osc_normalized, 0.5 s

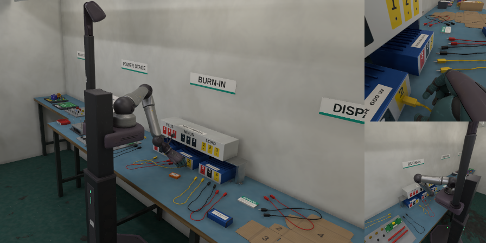R 454 -103 42, 58 1 -82, 1 -100 -1, 17, tips 15 25 124, 15 70 125, 7 44 74, -10 41 65, -22 39 58. Base. Camera -787 -1359 887, 66 69 -29, 73 -68 5

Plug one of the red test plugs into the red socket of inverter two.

[-0.268, 0.327, 0.197, -0.004, 0.005, -0.261, 0.68, 0.000, 0.000, 0.000, 0.000, -0.007, -0.001, 0.000, 0.000, 0.000, 0.000, 0.000, 0.000, 0.000, 0.000, 0.000, -0.004, -0.001, -0.002]
